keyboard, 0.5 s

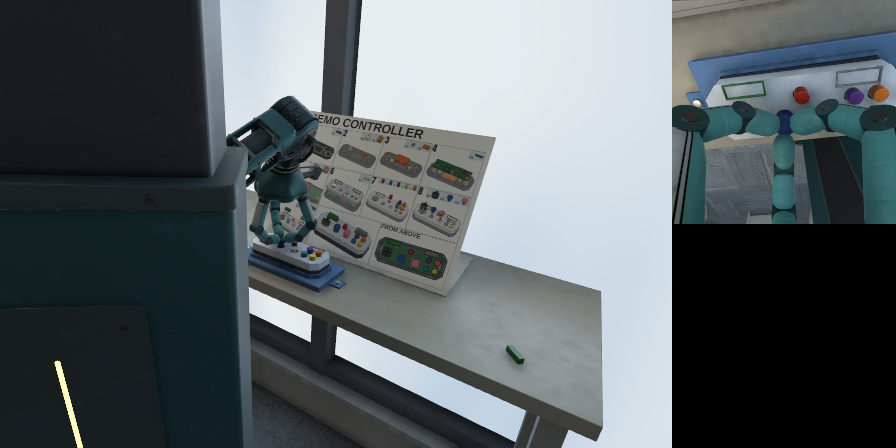R -85 324 676, 0 100 1, 34 1 -94, 12, tips 0 -13 136, 13 8 136, -12 7 136. Base. Camera 376, 2 38 92, 100 -6 0

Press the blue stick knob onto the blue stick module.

> a2 r13 w1 z6 thumb 0 -8 2 index 12 7 6 middle -12 7 7
